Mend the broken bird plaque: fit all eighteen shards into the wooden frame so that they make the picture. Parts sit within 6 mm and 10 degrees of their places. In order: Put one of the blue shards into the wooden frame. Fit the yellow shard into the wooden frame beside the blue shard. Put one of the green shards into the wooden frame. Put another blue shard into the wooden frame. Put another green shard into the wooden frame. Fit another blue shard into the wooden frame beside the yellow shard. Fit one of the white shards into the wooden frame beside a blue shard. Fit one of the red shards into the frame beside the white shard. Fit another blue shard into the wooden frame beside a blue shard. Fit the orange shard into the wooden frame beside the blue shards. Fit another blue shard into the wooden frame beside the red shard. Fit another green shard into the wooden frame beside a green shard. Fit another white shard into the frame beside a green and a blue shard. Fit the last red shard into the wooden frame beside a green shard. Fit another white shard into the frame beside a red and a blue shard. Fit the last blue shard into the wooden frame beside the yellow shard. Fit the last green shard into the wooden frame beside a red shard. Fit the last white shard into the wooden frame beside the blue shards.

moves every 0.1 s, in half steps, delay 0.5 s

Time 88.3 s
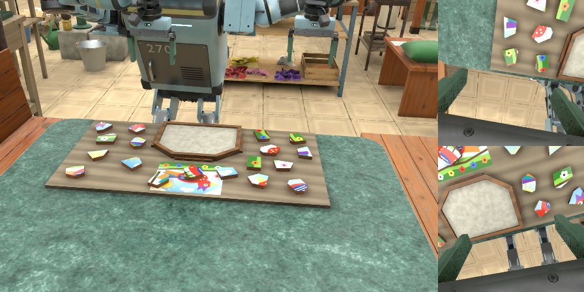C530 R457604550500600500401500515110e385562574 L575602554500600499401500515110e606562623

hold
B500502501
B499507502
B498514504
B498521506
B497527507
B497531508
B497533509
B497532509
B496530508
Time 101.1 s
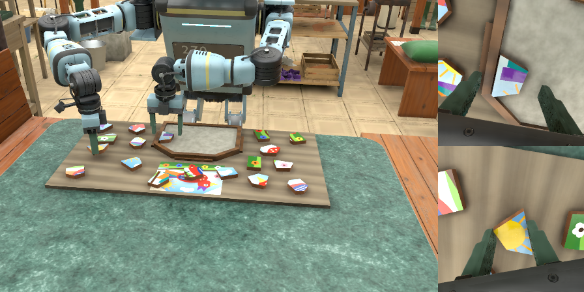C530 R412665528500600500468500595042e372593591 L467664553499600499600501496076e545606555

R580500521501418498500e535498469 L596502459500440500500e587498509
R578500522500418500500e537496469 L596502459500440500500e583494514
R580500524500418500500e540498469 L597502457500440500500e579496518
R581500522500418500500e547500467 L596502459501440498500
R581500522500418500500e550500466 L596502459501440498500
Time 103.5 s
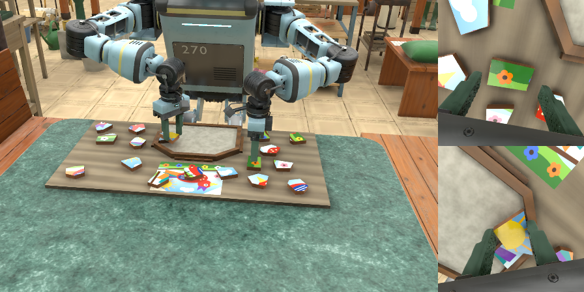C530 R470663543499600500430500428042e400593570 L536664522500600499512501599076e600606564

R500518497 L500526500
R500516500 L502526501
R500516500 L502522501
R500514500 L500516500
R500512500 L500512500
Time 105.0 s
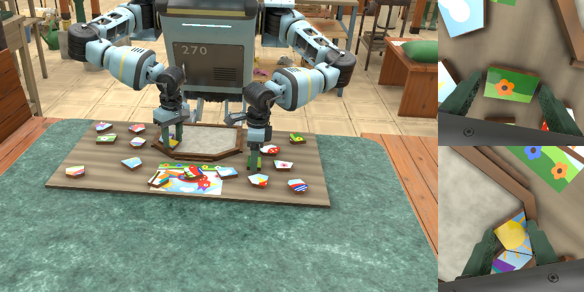C530 R470670543499600501430500428042e402596570 L536672522500600500512500599076e600610565

R500492500 L500484500500500500490
R499482502 L499468502
R492476503500504500500 L492462506500506500500e500478494
R482478508500510500500 L480464514500512500500e494478492
R464484517500520500500 L464474527500522500500
R448492527500530500500 L446484541500534500500
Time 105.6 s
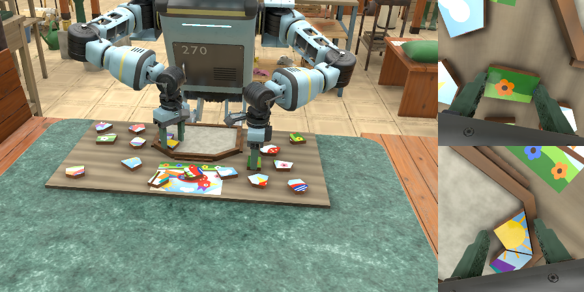C530 R470670543499600501430500428059e401595570 L536671522500600500512500599063e600610565

R429498534500538500500 L428492557501546498500
R416500539500546500500 L417496566501556498500
R410502544500550500500e421496558 L410500571502560501500
R411502545500550500500e421494567 L409500572502560501500e434504475
R411502545500550500500e425498572 L409500572500560500500e427500477
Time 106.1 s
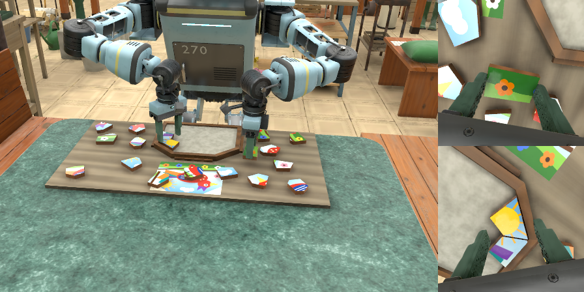C530 R465664546499600501422500437059e393593574 L530663527499600500525501597063e597606563

R411502542500550500500e429500579 L410498571500558500500e422500480
R410502544500550500500e434500586 L409500572502560501500e417502484
R410502544500548500500e439498593 L409500572502560501500
R411502542500550500500 L409498572499558502500
R415502540500548500500 L413498570499556502500
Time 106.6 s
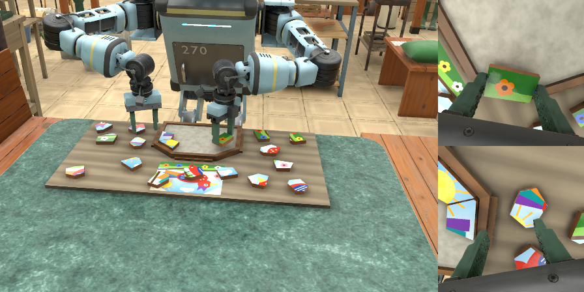C530 R442664557500600500403500477059e372592591 L507662545500600500571500570063e581607556

R426502537502540501500 L425500560500550500500
R440500530502532501500 L438500547500540500500
R460500519500524500500 L460500531502526501500
R478500510500514500500 L477500517502516501500
R490500505 L489500509
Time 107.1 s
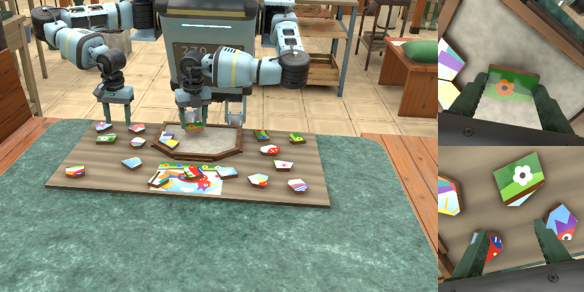C530 R417665570500600500403500525059e356592618 L482662566500600500598500521063e555608554

hold
hold
hold
R500510500 L500508500
R500520500 L498514499
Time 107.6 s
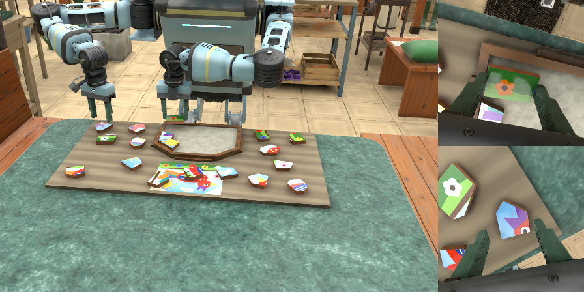C530 R405665576500600500412500547059e353593630 L469662576500600500600500492063e544608556

R500526500 L498518499
R500526500 L500518500
R500522500 L502516501
R500518500 L500514500
R500512500 L500512500
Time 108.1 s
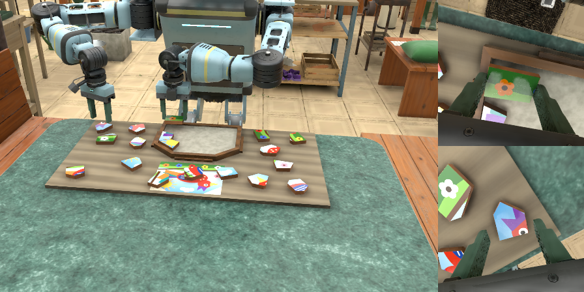C530 R405667576500600500411500546059e353593630 L469664576500600500600500492063e544609556

R501506498 L500508500
hold
hold
L500500500
hold
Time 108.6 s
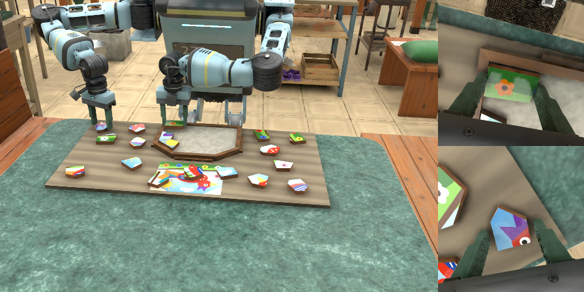C530 R405673576500600500411500546059e353595628 L469668576500600500600500492063e544611556

R500500500500500500460 L500500500500500500510
R500500500500500500460 L500500500500500500506
R500500500500500500460
R500500500500500500460
R500496500500500500490 L500498500
R500484500500500500490 L500490500
R501470498500500500490 L503480500
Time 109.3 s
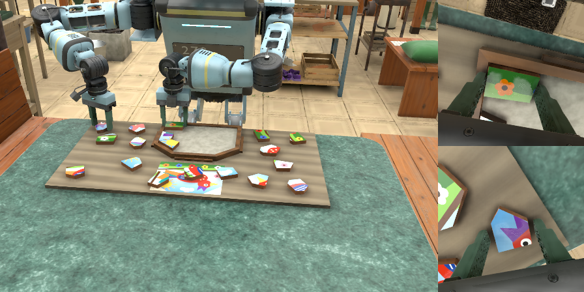C530 R405673576500600500411500546046e353595628 L469669576500600500600500492071e544612556

R511464496500502500500 L511478499
R523464491e504486480 L524480497500496500500e522482493
R546474484500506500500e515490452 L548486494500494500500
R569484475500508500500e524496426 L572490490500492500500
R594494467502510501500e539496396 L595498487500488500500
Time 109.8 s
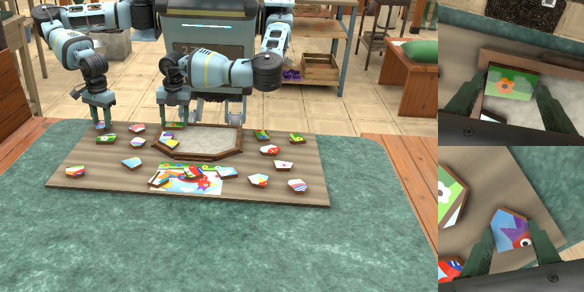C530 R405670576500600500411500546045e353594629 L469667576500600500600500492069e544610556

R610496460502514501500 L615500486501488498500
R616496457500514500500 L624500485501486498500
R617500459500514497500 L625502486500486500500
R617500459498514499500e589504400 L622502487500486500500
R620500458500514500500e599502406 L624500485500486500500
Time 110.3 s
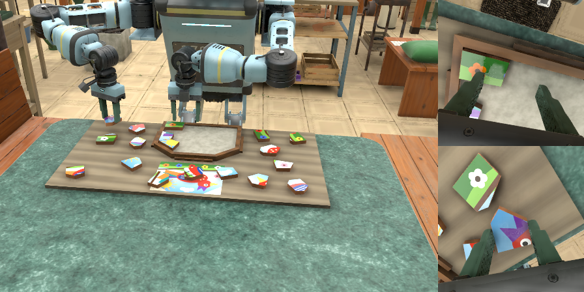C530 R420664570499600501414499552045e359592612 L485663573500600500600500499069e560608554

R620498455500514500500e604506418 L624500485501486498500
R619500457498514499500e607508431 L622502487500486497500
R617500459498514499500e612508441 L622502487498486499500
R619498457498514499500e610508452 L624500485500486500500
R619498457498514499500e615508462 L624500485500486500500
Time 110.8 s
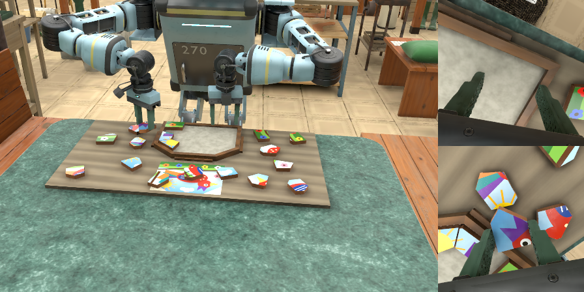C530 R453663558499600501422499563045e382593582 L519663569499600500599501512069e596606562

R616500457500512500500e617508471 L621502485500486500500
R601500463498510499500e602508482 L605502488500488500500
R577500471498510499500e579506491 L582500491500490497500
R551500481e552502497 L553500493500494497500
R529500488498502499500 L531500495500496500500
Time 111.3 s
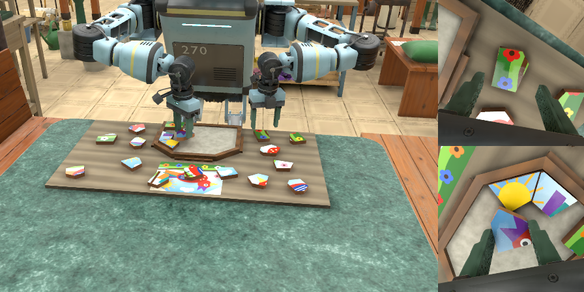C530 R485663545500600501432499573045e413596566 L553664565500600500597500525069e627600586

R514498493498502499500 L515500497500498500500
R504500498
hold
hold
R498508499 L497510500498498499496
